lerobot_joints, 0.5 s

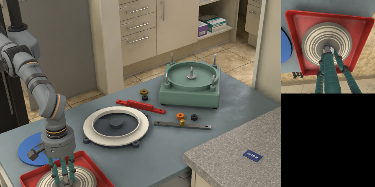R joints 5 -8 80 33 -23 78 -155, 741 7 29, 2 -1 -100, 69 72 1, 41. Torso joints 805. Base. Camera 1738 -316 993, -72 45 -53, 55 84 -3
{"j1.pos": 5.4, "j2.pos": -8.0, "j3.pos": 79.6, "j4.pos": 32.7, "j5.pos": -22.7, "j6.pos": 78.4, "j7.pos": -155.4, "grip.pos": 32, "t1.pos": 805.4, "forward.pos": 0.0, "left.pos": 0.0, "turn_left.pos": 0.0}

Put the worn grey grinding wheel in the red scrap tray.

{"j1.pos": 4.9, "j2.pos": -7.4, "j3.pos": 80.4, "j4.pos": 31.4, "j5.pos": -22.9, "j6.pos": 79.0, "j7.pos": -155.8, "grip.pos": 44, "t1.pos": 805.4, "forward.pos": 0.0, "left.pos": 0.1, "turn_left.pos": 0.0}
